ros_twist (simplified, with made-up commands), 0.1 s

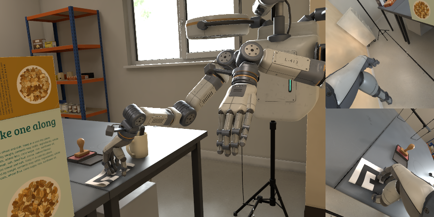R 470 -455 757, 1 8 -100, -1 -100 -8, 47, tips 15 15 124, 21 77 125, 4 77 125, -13 77 121, -28 79 109. L 531 -16 931, 0 0 -100, -100 0 0, 96, tips 15 12 123, 21 -106 124, 4 -106 125, -13 -107 122, -28 -104 102. Camera 1153 202 1136, -82 -54 -17, -54 84 -7

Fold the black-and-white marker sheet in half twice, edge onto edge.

right_twist: {linear: {x: 0.000, y: 0.014, z: 0.002}, angular: {x: 0.00, y: 0.00, z: 0.00}}
right_gripper: {position: 0.054}
right_thumb: {thumb_x: 0.000, thumb_y: 0.000, thumb_z: 0.000}
right_index: {index_x: 0.000, index_y: 0.000, index_z: 0.000}
right_middle: {middle_x: 0.000, middle_y: 0.000, middle_z: 0.000}
right_ring: {ring_x: 0.000, ring_y: 0.000, ring_z: 0.000}
right_little: {little_x: 0.000, little_y: 0.000, little_z: 0.000}
left_twist: {linear: {x: 0.000, y: 0.000, z: 0.000}, angular: {x: 0.00, y: 0.00, z: 0.00}}
left_gripper: {position: 0.096}
left_thumb: {thumb_x: 0.000, thumb_y: 0.000, thumb_z: 0.000}
left_index: {index_x: 0.000, index_y: 0.000, index_z: 0.000}
left_middle: {middle_x: 0.000, middle_y: 0.000, middle_z: 0.000}
left_ring: {ring_x: 0.000, ring_y: 0.000, ring_z: 0.000}
left_little: {little_x: 0.000, little_y: 0.000, little_z: 0.000}
